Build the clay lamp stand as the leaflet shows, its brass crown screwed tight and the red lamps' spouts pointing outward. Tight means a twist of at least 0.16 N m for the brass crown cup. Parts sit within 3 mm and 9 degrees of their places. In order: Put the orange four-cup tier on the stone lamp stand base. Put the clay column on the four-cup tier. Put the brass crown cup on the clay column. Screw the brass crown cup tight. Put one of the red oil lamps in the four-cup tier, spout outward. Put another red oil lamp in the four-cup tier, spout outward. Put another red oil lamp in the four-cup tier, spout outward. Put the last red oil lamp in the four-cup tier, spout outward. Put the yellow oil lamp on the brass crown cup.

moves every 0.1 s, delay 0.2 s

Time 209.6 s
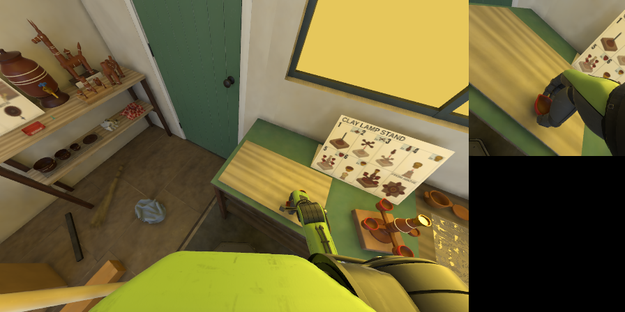C555 R562682304497600492538509592038t515518624i524572625m506570626r490540566e561630212

R500492500r500500497
R500483500
R499475500500501499500i500497500r500500497
R506468504499506499500
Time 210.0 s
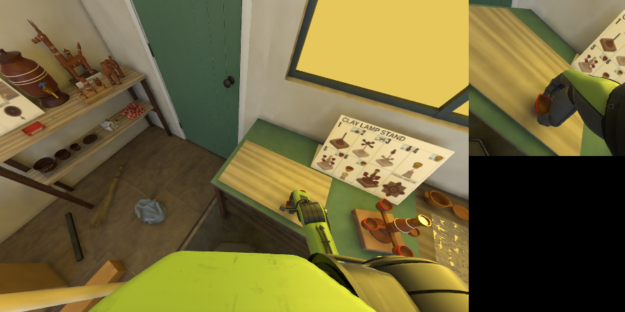C555 R562681304497600492538509592037t515519624i523571625m506569625r490540562e562629212

R518464511498514499500r500501497
R530469518497521498500
R540483524496526499500t500510498i499496499r500501498
R546493528496528499500t500511498m500494498r500501499
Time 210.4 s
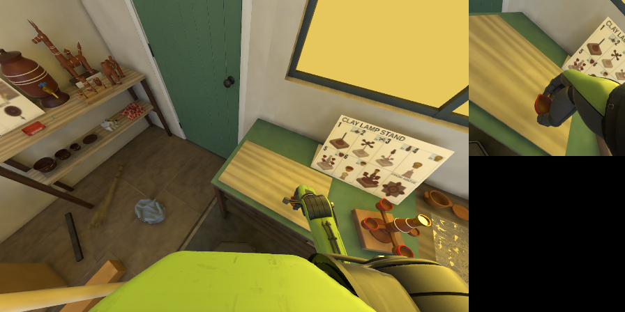C555 R564670305498600492544509589037t515518624i524571625m506569625r490540559e567629217

R548497528497529498500i499495499r500501499
R549497526498529498500i500495499r500501499
R550496524499529498500
R550494521500529498500
